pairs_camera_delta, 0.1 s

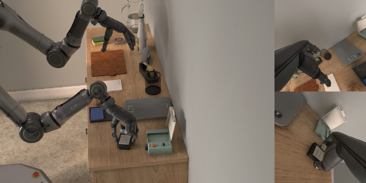R -54 205 1984, -1 98 21, 99 4 -15, 37, tips 18 18 148, 18 94 149, 7 52 88, -11 48 79, -25 47 71. L -92 -206 2176, 4 85 53, -99 9 -6, 114, tips 18 13 147, 25 -124 148, 5 -124 149, -15 -125 145, -33 -123 122. Camera 1244, -4 -85 -53

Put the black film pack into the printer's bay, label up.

R: position x=+0 y=+0 z=+0 grip=-17 thumb thumb_x=+0 thumb_y=+3 thumb_z=+0 index index_x=+0 index_y=-5 index_z=+0 middle middle_x=+0 middle_y=+0 middle_z=+0 ring ring_x=+0 ring_y=+0 ring_z=+0 little little_x=+0 little_y=+0 little_z=-1 | L: position x=+0 y=+0 z=+0 rotation rx=+0.0 ry=+0.0 rz=-0.1
